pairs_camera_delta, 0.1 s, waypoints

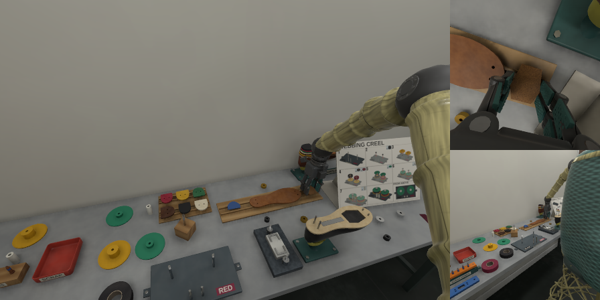R 410 181 993, 0 84 55, 95 -17 26, 52. Base. Camera 737, 0 -84 -54

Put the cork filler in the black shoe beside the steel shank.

position x=+0 y=-16 z=-10 rotation rx=+0.0 ry=+0.0 rz=-0.1 grip=-10 | base forward=+0 left=+0 turn_left=+0.0
